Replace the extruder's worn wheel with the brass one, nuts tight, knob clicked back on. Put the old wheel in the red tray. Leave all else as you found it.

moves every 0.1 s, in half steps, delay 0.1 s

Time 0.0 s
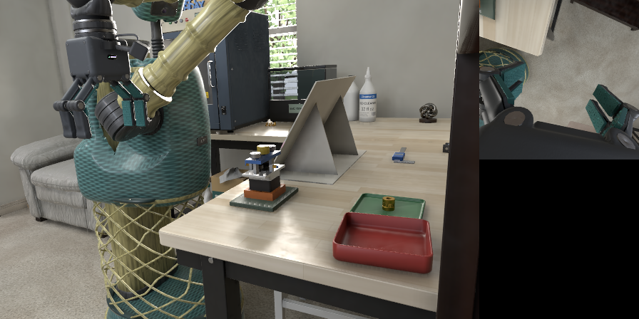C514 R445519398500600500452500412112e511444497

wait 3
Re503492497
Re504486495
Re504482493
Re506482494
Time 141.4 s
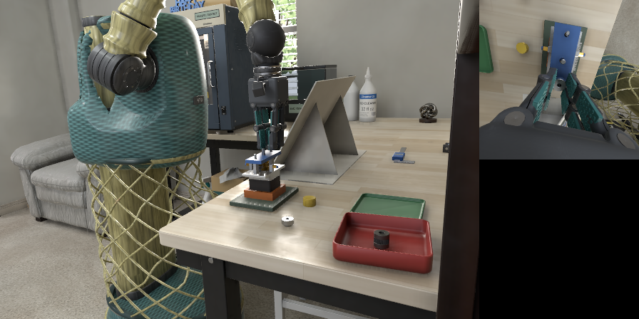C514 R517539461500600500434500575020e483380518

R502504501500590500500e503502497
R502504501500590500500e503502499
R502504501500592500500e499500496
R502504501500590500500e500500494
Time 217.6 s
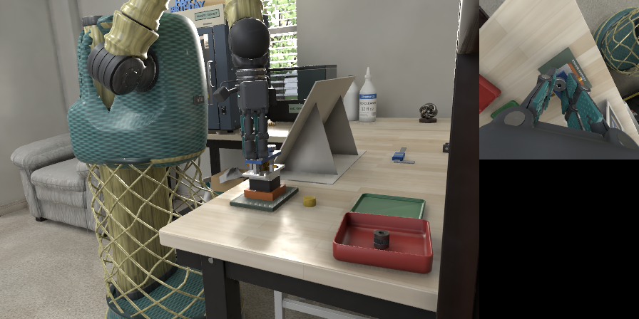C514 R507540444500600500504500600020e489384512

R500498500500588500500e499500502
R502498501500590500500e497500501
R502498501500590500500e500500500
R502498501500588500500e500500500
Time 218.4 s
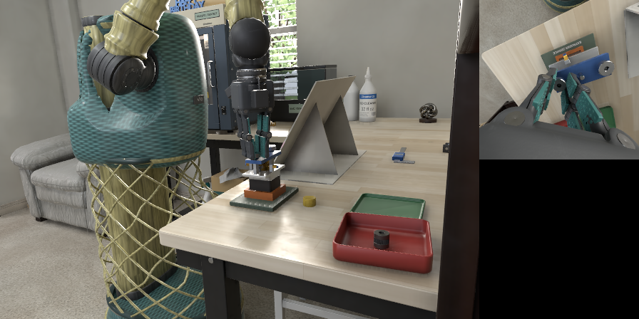C514 R507540444500600500598500518020e489384512

R502498501500588500500e494494494
R502498501500588500500e492494491
R500498500500588500500e497498497
R502498501500590500500e499500502
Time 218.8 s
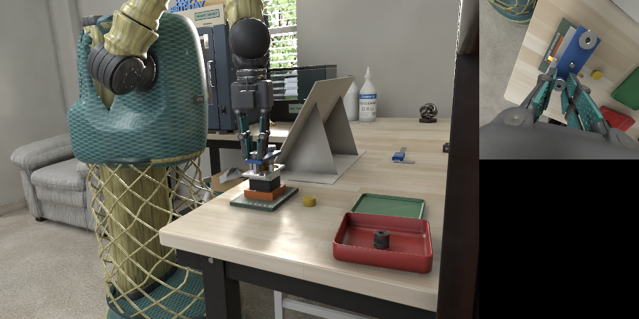C514 R507540444500600500588501453020e488384511

R502498501500590500500e499500502
R502498501500590500500e501500503
R502498501500588500500e501500503
R502498501500588500500e501500503
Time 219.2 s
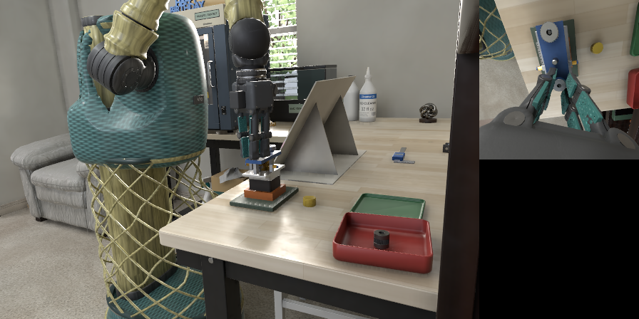C514 R507540444500600501539501408020e488384512

R502498501500588500500e503500505
R502498501500574500500e503502505
R500498500500550500500e496498499
R500498500500532500500e496498499
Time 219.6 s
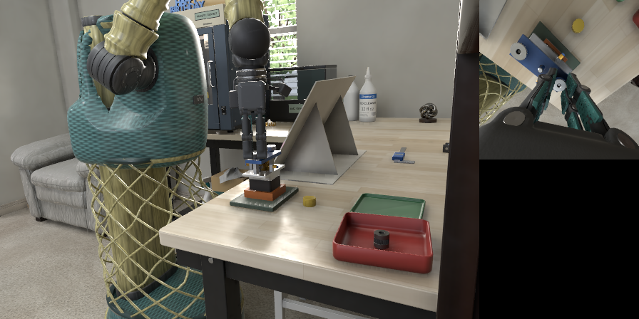C514 R507540444500600501481500402020e489384512

R500498500500526500500e500498500
R502498501500526500500e497496497
R502498501500528500500e497498497
R502498501498522499500
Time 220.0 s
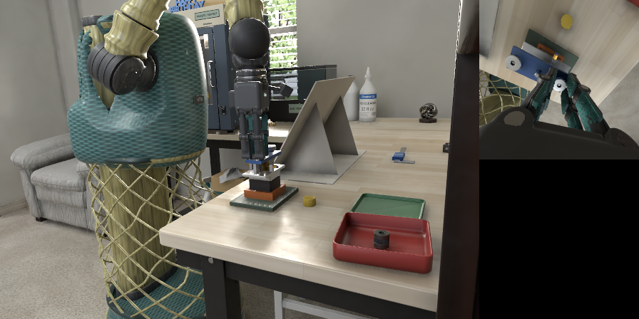C514 R507540444500600501462500407020e488384511

hold
R502498501500504500500
hold
hold
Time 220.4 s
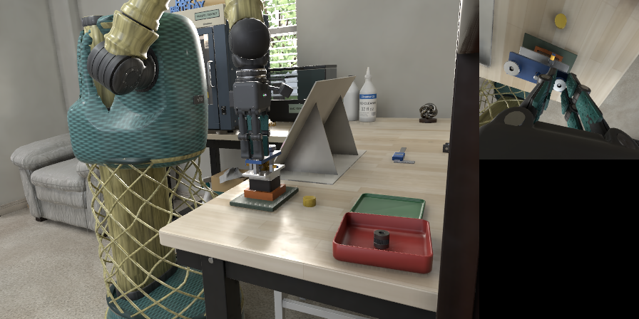C514 R507540444500600500456500410020e489384512

R500498500501500498510
R500498500501500498508
hold
hold
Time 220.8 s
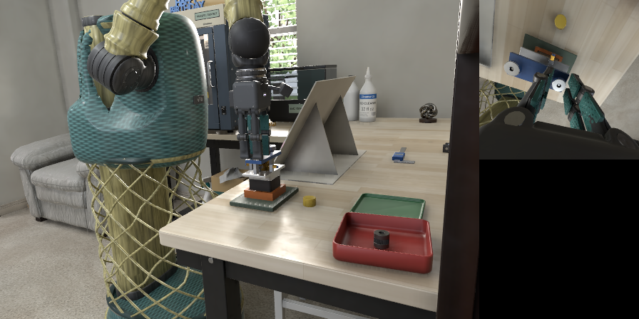C514 R507540444500600500456501410028e488384511

hold
hold
R500482500500498500500
R506464500500490500500e478482516
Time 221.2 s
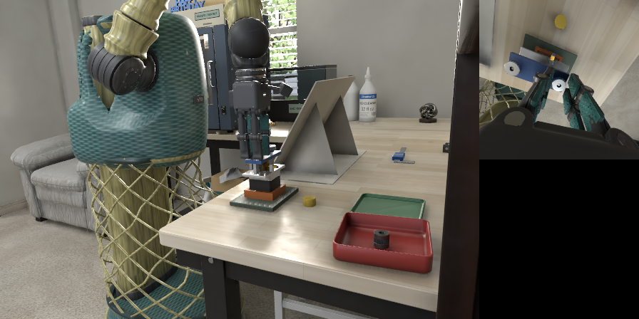C514 R507538444500600501456501410028e488383513

R537460495499460502500e472480497
R569470486499428502500e481490475
R590492481500410500500e500504462
R592512481500406500500e529524469
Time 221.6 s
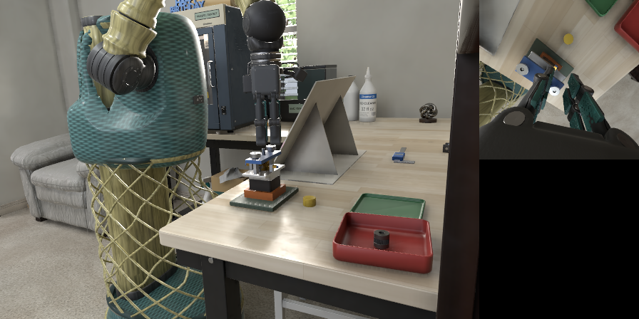C514 R520532441500600500501500400028e484381509

R580540486500406500500e535534450
R564568491500406500500e526536418
R538586491501408498500e522538411
R521590494501414498500e531544428
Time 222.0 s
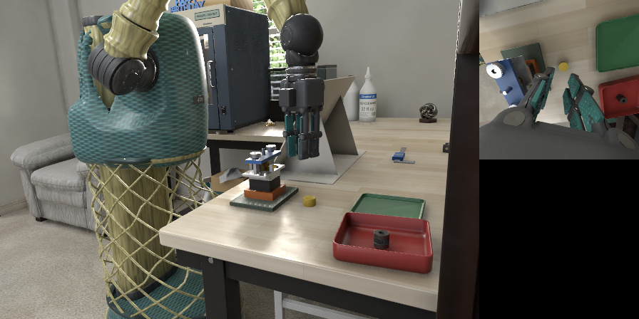C514 R534545439499600500566501425028e491390495

R511576499499440497500e536542459
R506558502499470497500e533536481
R499530502
R498510499500498500500
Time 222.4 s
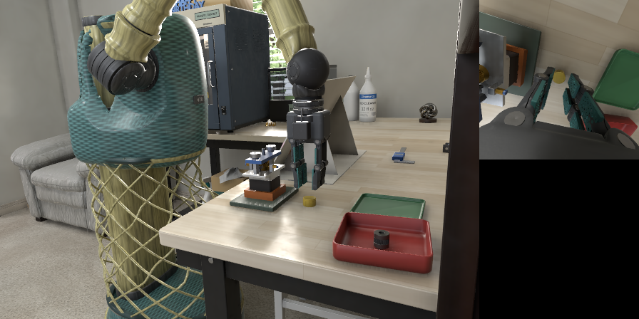C514 R535558439500600500585500447028e498397489

R498500499500500500500
hold
hold
hold
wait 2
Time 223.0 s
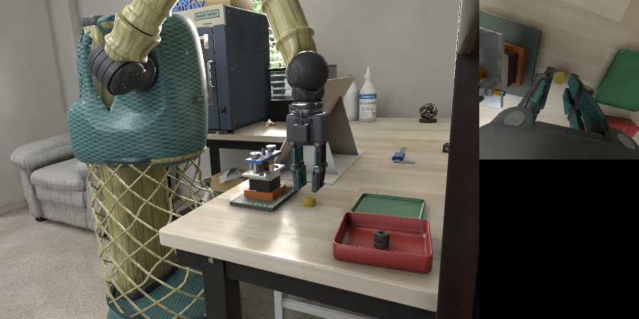C514 R535558438500600500585500447028e498397489

R499520502500500500512e516516501
R500540500e531530502
R502544501e534534505
R500532500e527526507
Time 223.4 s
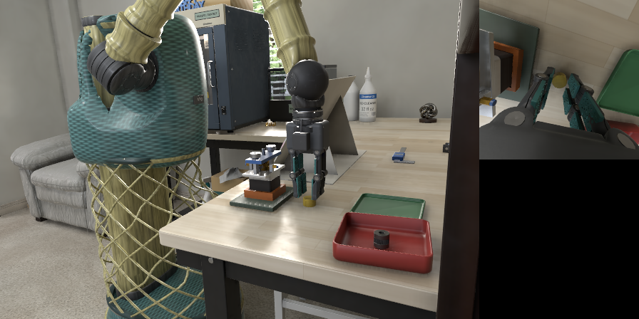C514 R535565438500600500585501447028e503402489

R499514502e517514507
R499504502
hold
hold
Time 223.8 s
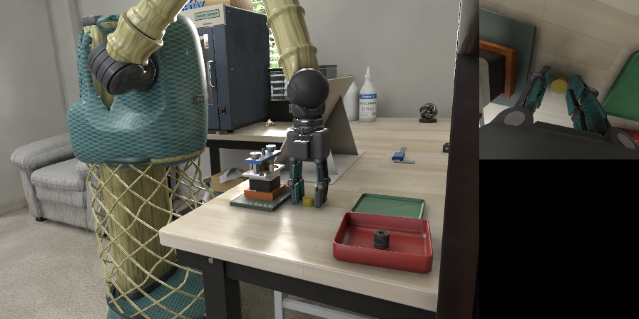C514 R535567438500600500585500447040e505404490

hold
hold
R500500500500500500460
hold
hold
